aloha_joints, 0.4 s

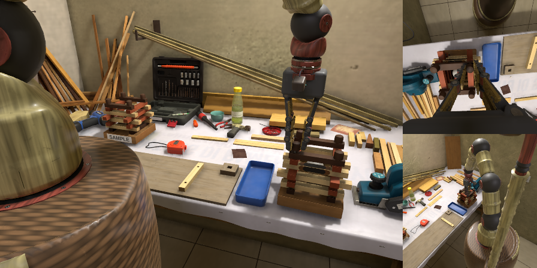R joints 58 27 24 94 1 35 -37, 342 -487 192, 1 0 -100, 36 93 0, 20. Torso joints 414. Base. Camera -325 -288 503, 92 6 -40, 5 -100 -3
[1.006, 0.465, 0.418, 1.645, 0.010, 0.605, -0.645, 0.15, 0.414, 0.000, 0.000, 0.000]

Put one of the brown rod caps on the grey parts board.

[1.006, 0.460, 0.415, 1.645, 0.008, 0.613, -0.643, 0.00, 0.414, 0.000, 0.000, 0.000]
